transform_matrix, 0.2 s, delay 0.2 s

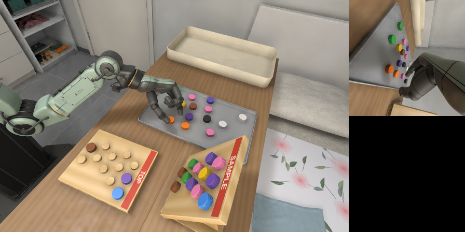R 622 299 76, 68 -36 -64, 44 90 -3, 23, tips 20 27 148, 20 86 150, 8 52 89, -13 49 80. Base. Camera 768 -104 574, -21 61 -76, 92 39 5
matrix: -0.581 0.442 0.684 0.622 0.261 0.897 -0.358 0.299 -0.771 -0.029 -0.636 0.076; gripper: 0.023; thumb: 0.020 0.027 0.148; index: 0.020 0.086 0.150; middle: 0.008 0.052 0.089; ring: -0.013 0.049 0.080
base: 0.000 0.000 0.000

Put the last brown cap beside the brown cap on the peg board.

matrix: -0.581 0.427 0.693 0.645 0.285 0.904 -0.318 0.391 -0.762 0.013 -0.647 0.060; thumb: 0.020 0.026 0.148
